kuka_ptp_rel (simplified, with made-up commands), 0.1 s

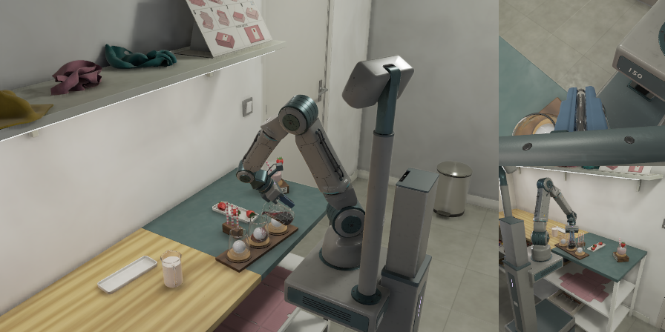R joints -38 21 -39 130 -21 69 -33, 316 -88 166, -52 -51 -69, -70 72 0, 8. Torso joints 529. Base. Camera -399 1248 1015, 51 -76 -42, -84 -55 -2

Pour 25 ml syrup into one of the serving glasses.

PTP_REL {A1 0.60, A2 -1.70, A3 -0.18, A4 0.60, A5 0.44, A6 -1.43, A7 -0.86}
GRIP(0.0)
